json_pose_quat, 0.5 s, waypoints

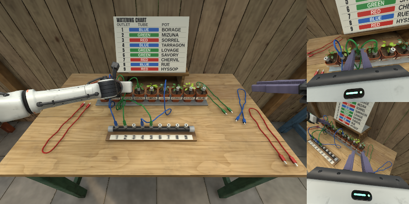R 514 -379 286, 70 45 -56, 54 -84 0, 24. L 702 158 144, 82 0 -58, 0 -100 0, 24. Base. Head 0 45. Camera 151 0 574, 70 0 -71, 0 -100 0
{"right": {"position": [0.514, -0.379, 0.286], "rotation": [0.131, -0.847, -0.250, -0.451], "gripper": 0.024}, "left": {"position": [0.702, 0.158, 0.144], "rotation": [0.000, -0.888, 0.000, -0.459], "gripper": 0.024}, "base": [0.000, 0.000, 0.000], "head": [0.001, 0.792]}

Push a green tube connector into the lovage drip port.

{"right": {"position": [0.514, -0.380, 0.285]}, "left": {"position": [0.677, 0.158, 0.164], "rotation": [0.000, -0.890, 0.000, -0.455]}}
